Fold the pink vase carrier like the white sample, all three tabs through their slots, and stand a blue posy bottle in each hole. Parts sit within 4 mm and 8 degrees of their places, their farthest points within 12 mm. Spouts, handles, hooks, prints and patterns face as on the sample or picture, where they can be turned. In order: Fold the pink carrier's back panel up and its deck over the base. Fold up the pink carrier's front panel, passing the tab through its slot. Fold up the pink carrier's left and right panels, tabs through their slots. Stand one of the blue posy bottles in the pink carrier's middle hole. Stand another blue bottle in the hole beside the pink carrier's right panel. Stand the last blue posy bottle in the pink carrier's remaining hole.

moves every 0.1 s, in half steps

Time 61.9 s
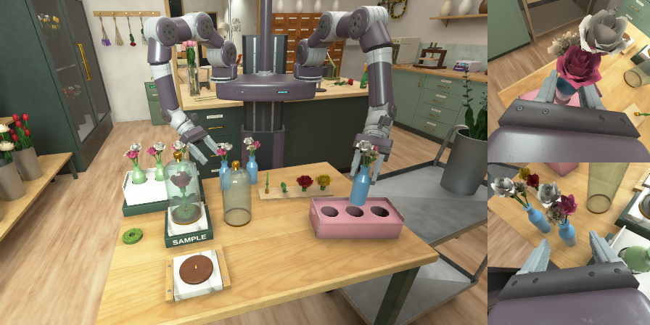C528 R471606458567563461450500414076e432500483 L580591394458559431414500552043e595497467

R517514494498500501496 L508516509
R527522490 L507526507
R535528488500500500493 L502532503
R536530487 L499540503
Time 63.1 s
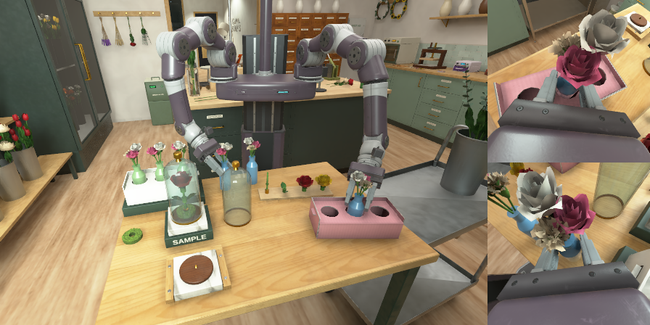C528 R484617452567563461450500413043e443511474 L581615395458558431414500552043e597519464

R499496503499500498490 L499504503500500500512
R500492500500500500500
R502484499
R501472502 L501496502
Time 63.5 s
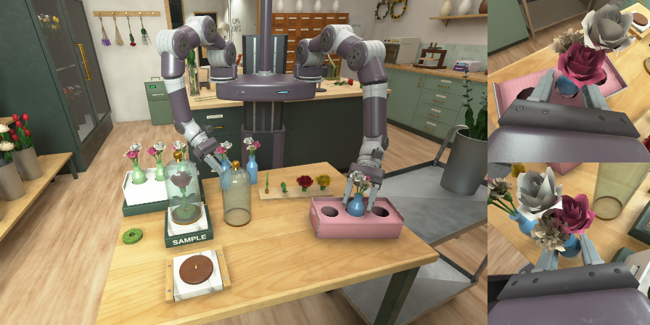C528 R484615452567563461450500413043e443510475 L581616395458559431414500552055e597520464

R504456502 L501492506
R515432493 L504488510
R529412482 L508482516500500500507
R544406472 L517470532
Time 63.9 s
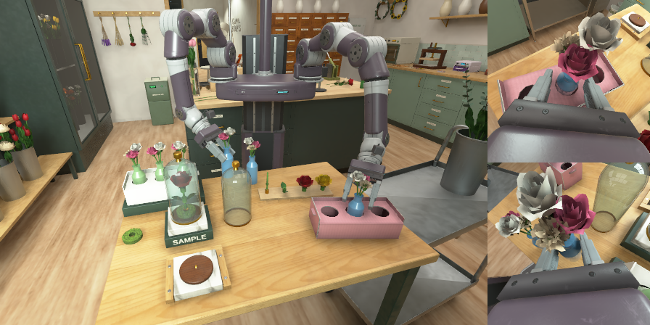C528 R488599449567563461450500414043e448496476 L582613398458559431414500552062e598517465

R556412465 L527458547500500500509
R568430458499500498500 L533450557
R579450448 L532450558500502500500
R586470441e543486497 L511468552500508500500e527462514
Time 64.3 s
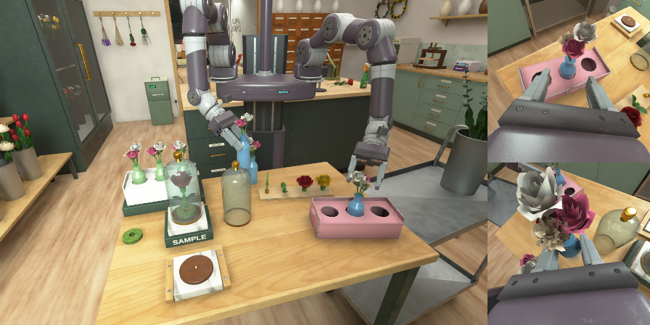C528 R504586438567563461450500413043e465482477 L589603409458559431415500552070e604505470

R588486440 L490488549500514500500
R588498438500502500500 L472498569500524500500
R588506438 L462498594500534500500
R589508439 L455496609502538499500
